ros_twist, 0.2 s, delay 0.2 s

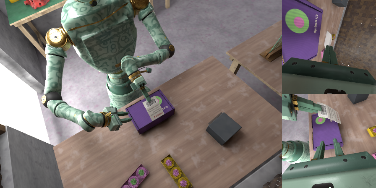R 543 -126 165, 0 72 -69, 100 0 0, 29. L 526 11 182, 85 1 -53, 53 -1 85, 0. Base. Camera 930 -140 945, -51 15 -85, 49 86 -14

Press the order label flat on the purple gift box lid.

right_twist: {linear: {x: 0.000, y: 0.000, z: 0.000}, angular: {x: 0.00, y: 0.00, z: 0.00}}
right_gripper: {position: 0.029}
left_twist: {linear: {x: -0.024, y: -0.022, z: -0.009}, angular: {x: 0.00, y: 0.00, z: -0.01}}
left_gripper: {position: 0.000}
cmd_vel: {linear: {x: 0.000, y: 0.000}, angular: {z: 0.00}}
